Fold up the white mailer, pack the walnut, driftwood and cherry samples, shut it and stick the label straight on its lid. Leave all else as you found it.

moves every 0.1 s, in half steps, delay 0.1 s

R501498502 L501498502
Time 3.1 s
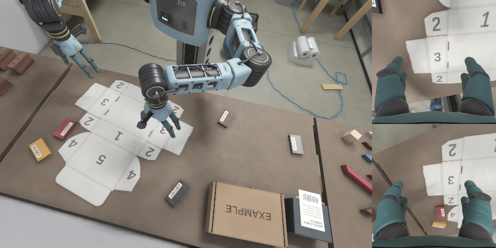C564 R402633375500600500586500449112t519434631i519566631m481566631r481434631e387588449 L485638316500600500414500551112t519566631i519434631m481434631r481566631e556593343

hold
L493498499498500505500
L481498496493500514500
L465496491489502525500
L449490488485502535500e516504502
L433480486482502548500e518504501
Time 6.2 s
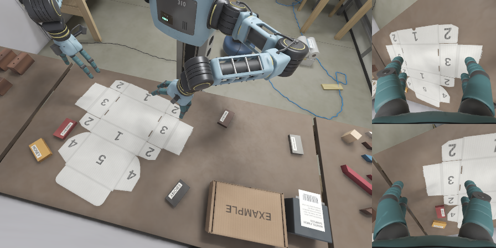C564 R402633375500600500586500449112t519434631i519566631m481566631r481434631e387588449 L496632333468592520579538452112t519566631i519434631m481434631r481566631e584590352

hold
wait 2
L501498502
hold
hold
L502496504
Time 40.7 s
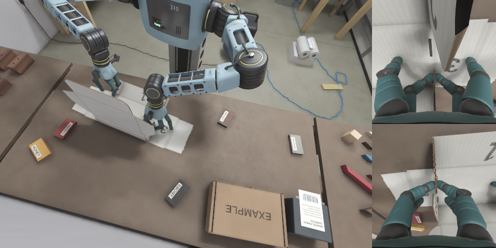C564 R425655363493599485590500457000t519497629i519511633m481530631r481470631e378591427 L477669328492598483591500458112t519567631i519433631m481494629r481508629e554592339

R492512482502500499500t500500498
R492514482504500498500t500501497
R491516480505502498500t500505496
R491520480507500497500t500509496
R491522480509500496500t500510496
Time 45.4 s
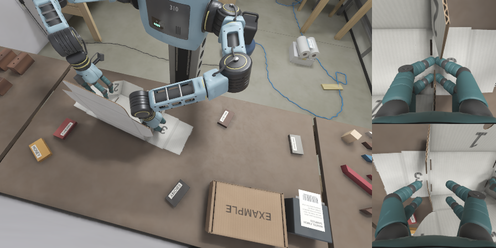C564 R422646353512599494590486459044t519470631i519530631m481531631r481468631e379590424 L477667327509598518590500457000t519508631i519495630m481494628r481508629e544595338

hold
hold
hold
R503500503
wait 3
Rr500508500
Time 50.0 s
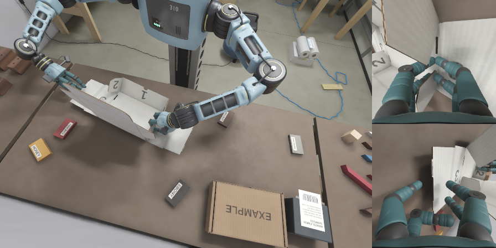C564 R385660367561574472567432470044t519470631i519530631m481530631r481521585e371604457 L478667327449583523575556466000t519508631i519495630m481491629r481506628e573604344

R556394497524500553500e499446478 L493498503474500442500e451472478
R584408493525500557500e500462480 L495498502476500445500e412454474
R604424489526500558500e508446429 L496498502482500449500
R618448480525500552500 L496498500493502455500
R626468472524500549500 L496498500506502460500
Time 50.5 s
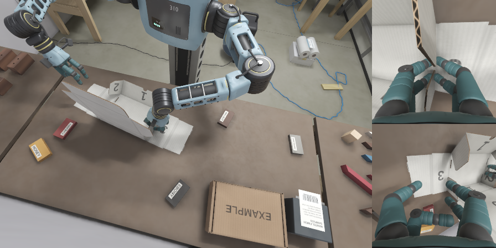C564 R400640367528595486587469461044t519470631i519530631m481530631r481522585e372593447 L477667328486599508590516459000t519508631i519495630m481492628r481506628e556595339

R630486468521500541500 L497500499515502465500
R624494469516500537500 L497500499519502470500
R587498479511500526500 L498502501515502480500
R546500490
hold
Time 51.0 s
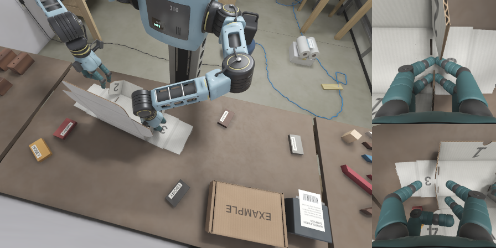C564 R423638361500600500591500459044t519470631i519530631m481530631r481522585e380586424 L477667328508598518591500458000t519508631i519495630m481493628r481507628e544595338

L499502503
hold
hold
hold
Lt500509500i500491500m500515492r500492497
Lt500518501i500492500m500513494r500488496
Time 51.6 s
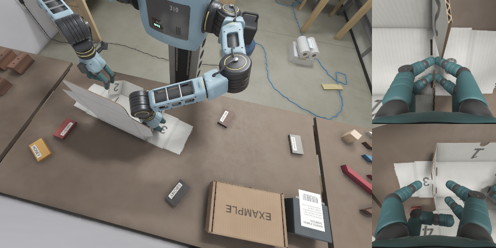C564 R424638361500600500591500459044t519470631i519530631m481530631r481522585e380586424 L477667328509598518591499458000t519508631i519495630m481493628r481507628e544595338

Lt500527504i500485504m500512495
Lt500532503i500483504m500510495r500486494
Lt500529500i500482503m500510495r500485492
Lt500524498i500482502r500485492
Lt500518498i500482501m500510496r500485492
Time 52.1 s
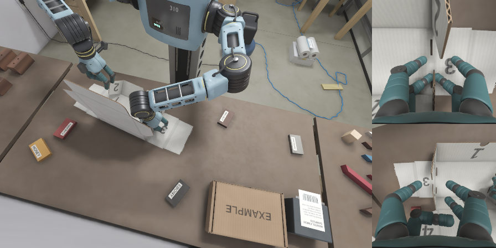C564 R424638361500600500591500459044t519470631i519530631m481530631r481522585e380586424 L477667328509598518591499458059t519549634i519474634m481492629r481506629e544595338

Lt499514498i500482500m500510496r500485492
Li500482498m500509496
Li500483498
hold
hold
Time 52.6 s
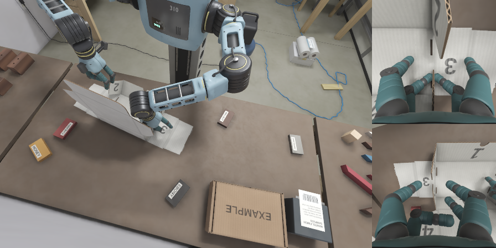C564 R424638361500600500591500459044t519470631i519530631m481530631r481522585e380586424 L477667328509598518591499458101t518566631i519449633m481492629r481506629e544595338

hold
R502516504484500507500t500496500i500504500m500503500r500488524 L501504502495500504500
R503536507469500514500t500492500i500508500m500508500r500446545 L502506504488500508500
R504550509471500513500r500445542 L502508505475500513500
R503554507482500508500r500455523 L501510508463500516500
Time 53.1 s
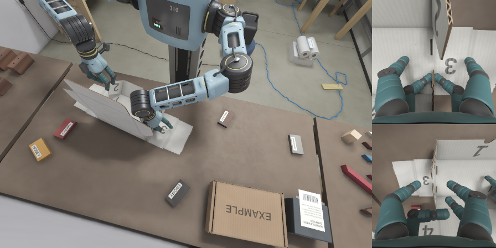C564 R424642361495599490591500459053t519465631i519535631m481534631r481500617e378588427 L477667328507599514591500458105t518566631i519444633m481492629r481506629e546595338

R502556504r500473507 L502514510461500520500
R503554501 L502514510462500519500
R503548501 L501514508472500515500
R503542501e500510496 L501516506481500511500i500493499r500495498
R500528500r500499500 L500516504489500505500r500492496
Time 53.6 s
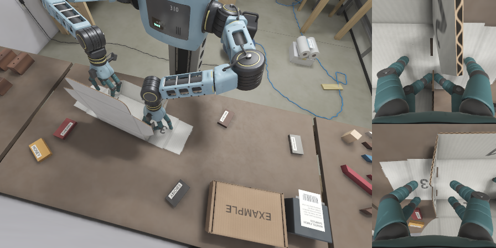C564 R424653362492599485591501459059t519462631i519538631m481538631r481462631e378592427 L477669328494599488591500459106t518566631i519444632m481491629r481506629e554592339

Li500495499m500509496r500488493
Lt501500499i500494499r500485491
Li500494499
R498500501 Lr500485491
Li500494499m500509497
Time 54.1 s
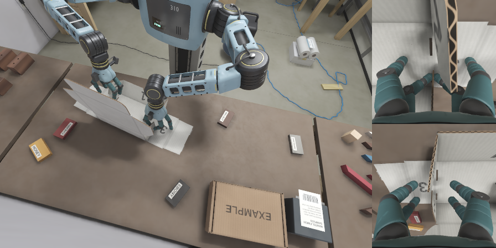C564 R424656361492599485591501459059t519462631i519538631m481538631r481462631e378592427 L477669328491599485591502458109t519566630i519441633m481491629r481505628e555592339

L498516505
hold
R496500502
R495500502
hold
hold
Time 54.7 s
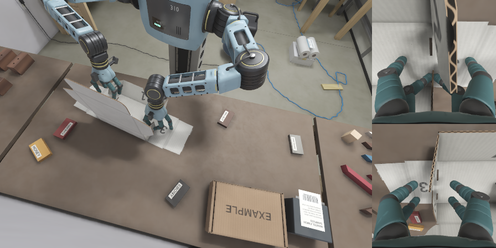C564 R424656362492599484591500459059t519462631i519538631m481538631r481462631e378592427 L477669328491599485591502458110t519566630i519440633m481491629r481505628e555592339

hold
Rt500506500i500494500m500493500r500507500
Rt500519501i500489501m500492500r500508500
Rt500519501i500486500
Rt500519499i500486499
Rt500520497i500486498
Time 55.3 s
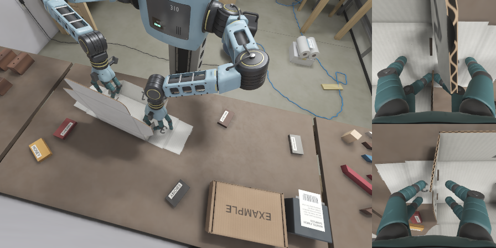C564 R423656362492599485591501459027t519482632i519525631m481531631r481469631e378592427 L477669328491599485591502459110t519566630i519440633m481491629r481505628e555592339

Ri500487498
Ri500488498
Ri500488498
Ri500488497
Rt499503498i500488496
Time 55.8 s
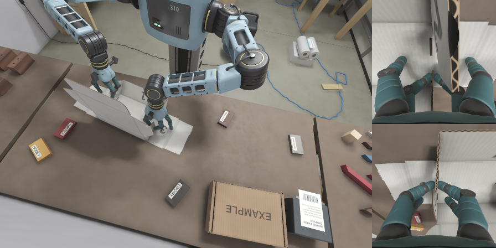C564 R424656362492599484591501459000t519495630i519511630m481530631r481470631e378592427 L477669328491599485591502459110t519566630i519440633m481491629r481505628e555592339

Rt499505497i500488496
Rt499508496
Rt499510495
Rt500512493i500489495
R497502497t500513492
R494506492
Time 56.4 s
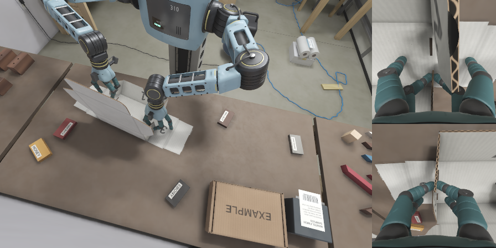C564 R423656362492599484591500459000t518496629i519510630m481530631r481470631e378592427 L477669328491599485591502459110t519566630i519440633m481491629r481505628e555592339

R490508487
R488510483
R487514480
R488518479
R490522478505500498500
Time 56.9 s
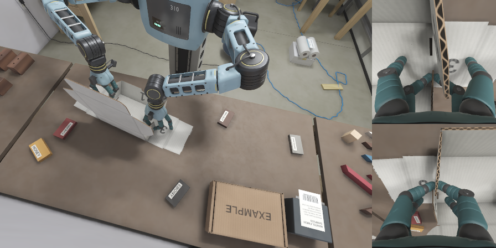C564 R422658358493599485591500459000t518497628i519511630m481530631r481470631e378593426 L477669328491598485591502459110t519566630i519440633m481491629r481505628e555592339

R492528477512500492500
R493532479519500489500
R496536482522500490500
R501538487518500492500
R505542491511500495500t501500501
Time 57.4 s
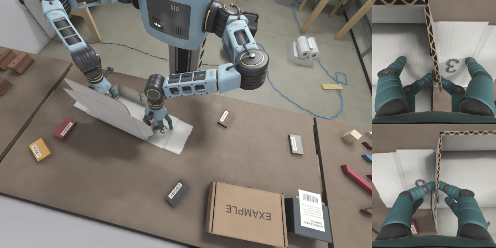C564 R421664354499600498591500459000t518497628i519511630m481530631r481470631e382597419 L477669328491599485591502459110t519566630i519440632m481491629r481505628e555592339

R507536497 L499512503508500492500
R505526502t502501502 L498506501525500482500
Rt502505501 L495498498543500474500t500500501i500494499r500496499
Rt502509499 L494490496553500472500i500492498r500493497
Rt501512495 L492486497547500479500i500491497r500489495
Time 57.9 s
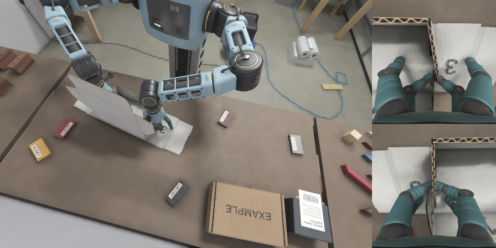C564 R421667353500600500591500459000t520494632i519508628m481530631r481470631e383598417 L477668328503600506591499459112t519566631i519434631m481492629r481507629e548594338

L496490500530500489500i500498499r500485492
Li500501500
Li500503501r500485492
hold
hold
Lt500493500i500501499r500492496
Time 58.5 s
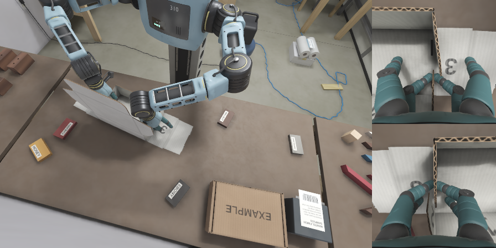C564 R421667353500600500591500459000t520495631i519509628m481530631r481470631e383598418 L477667328508598518591500459112t519566631i519433631m481492629r481506629e544595338

Lt500482503i500510503r500488493
Lt500467505i500518505r500486492
Lt500467502i500518505r500485492
Lt500468498i500518504
Lt500470494i500519502r500485492
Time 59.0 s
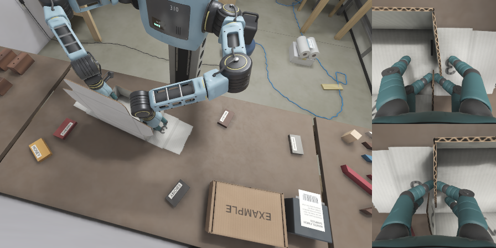C564 R421667353500600500591500459000t520495631i519509628m481530631r481470631e383598418 L477667328508598518591500459059t519527635i519451636m481492629r481506629e544595338

Lt500477495i500519501
Li500519500
Lt500482493i500518498
hold
hold
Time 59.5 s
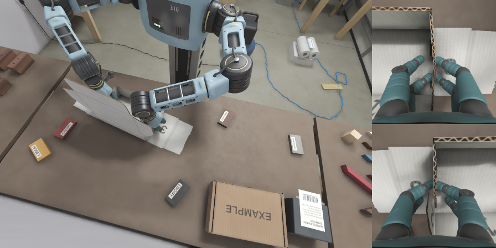C564 R421667353500600500591500459000t520495631i519508628m481530631r481470631e383598418 L477667328508598518591500459011t519505630i519477636m481491629r481505629e544595338

hold
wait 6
Lt500499499i500502498r500495498
Lt500498498i500514496r500491496
Lt500497496i500514495r500488493
Lt499494495i500513495r500485492
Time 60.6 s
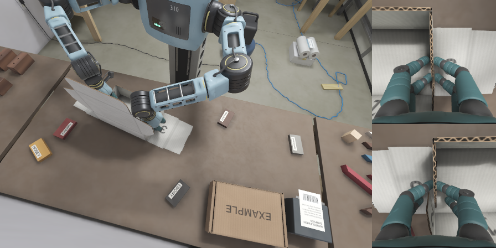C564 R421667353500600500591500459000t520495631i519508628m481530631r481470631e383598418 L477667328508598518591500459000t519506630i519489632m481492629r481506629e544595338

Lt499492494i500509495
Lt499489494i500512494r500485492
L498500501502500499500t500486494i500515493
hold
hold
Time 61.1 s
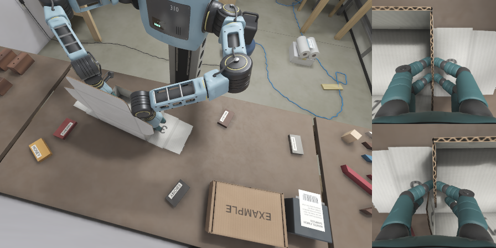C564 R421667353500600500591500459000t520495631i519508628m481530631r481470631e383598418 L477667328508598518591500459000t518505629i519491631m481491629r481505629e544596338

Lt501497499r500493496
Lt501495499r500490494
Lt502493498r500487493
Lt501490496r500485492
Lt501487494
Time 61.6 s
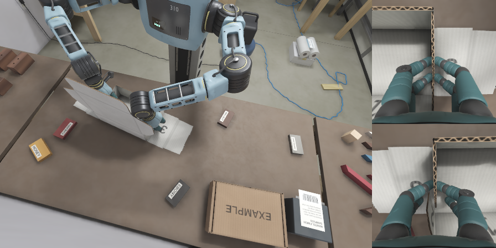C564 R421667353500600500591500459000t520495631i519508628m481530631r481470631e383598418 L477667328508598518591500459000t519505630i519491631m481491629r481506629e544596338

Rt499501499i500495499 Lt500485491
R502514505t500501500i500501500
R501512506t500498500i500502500m500502500r500498500
R500508504t501496500i500504500m500505500r500495500 Lt499498499r500495498
R500478504497500497500t500483500i500512501m500511500r500489500 Lt499498499r500491496
R502434504493500490500t499474500i500519502m500511500r500489500 L501500502t498496498r500487493
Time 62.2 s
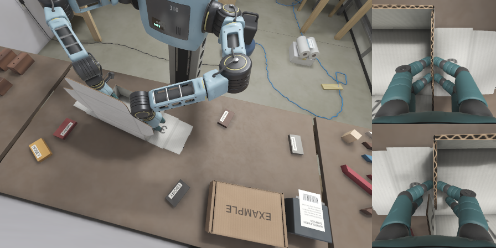C564 R421668353501600500591499459009t520488631i519513629m481535631r481465631e383598418 L476667328508598519591500459000t519506630i519492631m481492629r481506629e544596338

R499394503493500484500t499481500i500516502m500505500r500495500 Lt498492496r500485492
R499374503491500480500m500498500r500502500 Lt499489495
R499394503493498484500t500499500m500493500r500507500 Lt500487493r500485492
R499434503i500502501m500491500r500509500
R501472502m500492500r500508500
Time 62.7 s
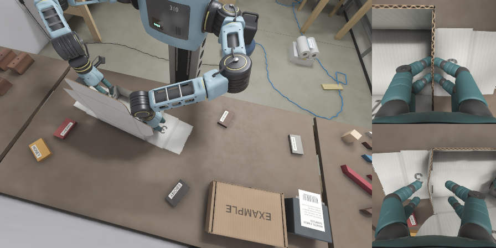C564 R421647353512599494591487460043t519470631i519529631m481535631r481465631e379592424 L476667328508598519591500459000t518505629i519491631m481491629r481505629e544596338

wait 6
R503500501
hold
hold
hold
Rr500508500
Rr500511500
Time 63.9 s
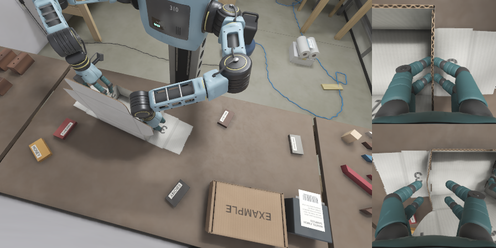C564 R422646353512599494591487460043t519470631i519530631m481530631r481470632e379592424 L476667328508598519591500459000t518504629i519491631m481491629r481505629e544596338

Rr500517496
Rr500517495
Rr500516494
Rr500516493
Rr500515492
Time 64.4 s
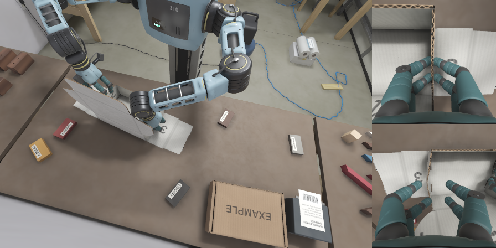C564 R422646353512599494591487460043t519470631i519530631m481530631r481492627e379592424 L476667328508598519591500459000t518504629i519491631m481491629r481505629e544596338

Rr500514491
Rr500514491
Rr500513490
Rr500512489
Rr500509490
